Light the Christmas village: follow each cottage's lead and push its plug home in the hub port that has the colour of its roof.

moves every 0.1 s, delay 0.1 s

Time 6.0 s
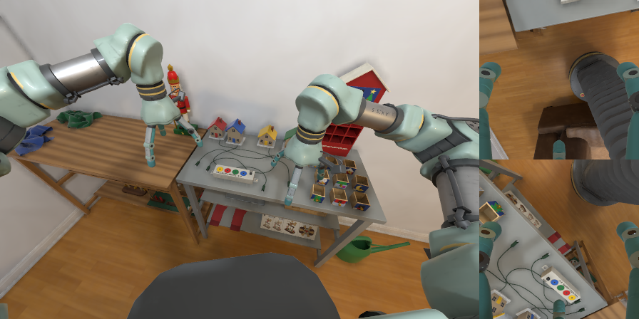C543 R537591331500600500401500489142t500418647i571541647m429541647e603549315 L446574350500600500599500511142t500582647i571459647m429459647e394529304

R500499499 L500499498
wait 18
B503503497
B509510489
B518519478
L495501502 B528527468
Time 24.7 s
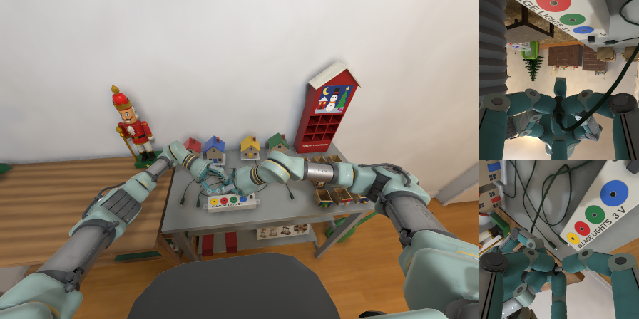C543 R487624347439574527499533406012t500485632i511506632m487508633e592582316 L485621348585531457524551583008t500512631i511494631m489494631e417593306

hold
Lt500486490m519511484
Li481511484m518511485
Lt500487491i482511485m518510485
Li482510486m517510486
Lt500488492i483510487m516509487
Lt500489492i484509487m515509488
L500498497t500490493i485509488m515508489
Lt500490494i486508489m514508490
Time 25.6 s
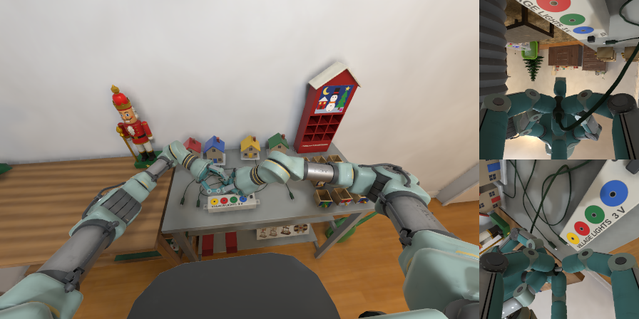C543 R487624347439574527499533406012t500485632i511506632m487508633e592582316 L485621348585531457524551583008t500512632i511494632m490494632e417593306

Li486508490m513508490
Lt500491494i487508490
Lt500491494i488507491m512507491
Lt500493496i490506493m509505494
Lt500494497i492505495m508504495
hold
Rt500501499m502497498 Lt500495497
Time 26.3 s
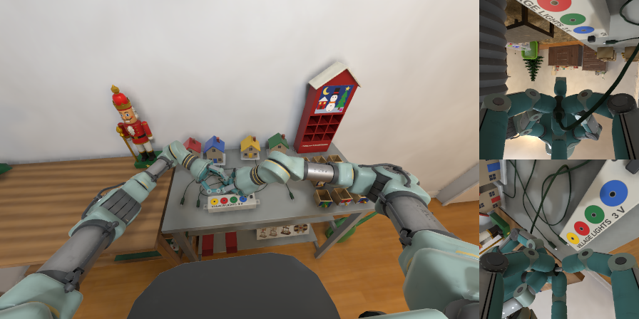C543 R487624347439574527499533406012t500486632i511506632m487508633e592582316 L485621348585531457524551583008t500512632i511494633m490494632e417593305

Rm501499500 Li492504495m507504495
R499498499500501500500t500499500i501500500m499500500 L500498497501500500500
Rt500498500i502501500m498501500
R500498498t500496500i503502500m497502500
R503496497t500496500i504502500m496502500
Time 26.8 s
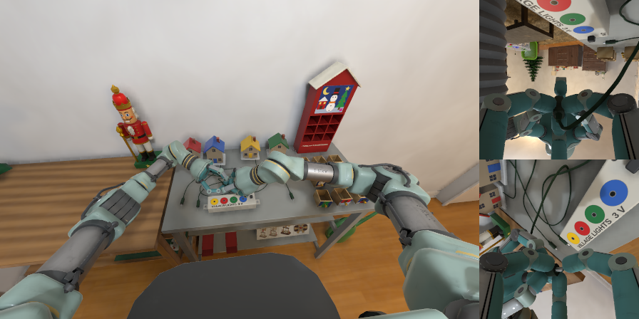C543 R487623347439574527498533406014t500485632i512506632m486509633e592582316 L485621348585531457524550583008t500512632i511494633m490494632e417593305

R508492495500499500500t500497500i504502500
R515486493i503502501m499500500
R523482492499501499500
R533484495494506497500i501501501 L502499498501500503500
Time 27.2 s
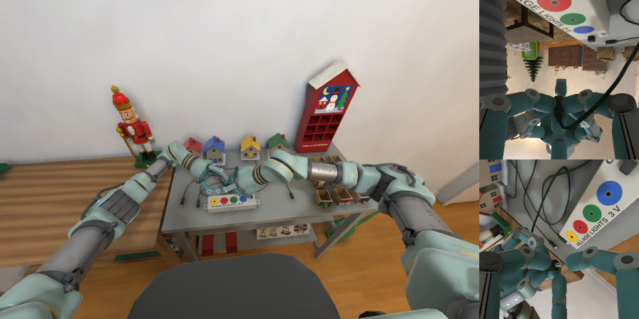C543 R490621346439574527499533406022t500481632i516509632m483510633e594580315 L485621348585531457524550583008t500512632i511494633m490494632e417593305

R542489499489511494500 L505500498503500508500
R548498503486516491500t500499501i501501500 L508502499507499516500
R551505507485519489500 L511504499511499522500
R551510509485522488500 L513505499513499526500
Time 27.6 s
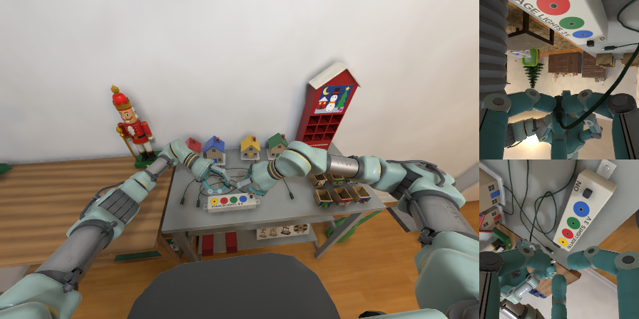C543 R504618345447581525489523403023t500480632i517510633m483510633e603574311 L486622348581540458519549585008t500512632i511494633m490494632e416593305

R550513510486524487500e510485496 L514506499513500527500e507487509
R549514511486525487500 L515506500514500528500
R549515511486525487500 L515506500514500528500
R550515511486524487500 L515506499514500528500
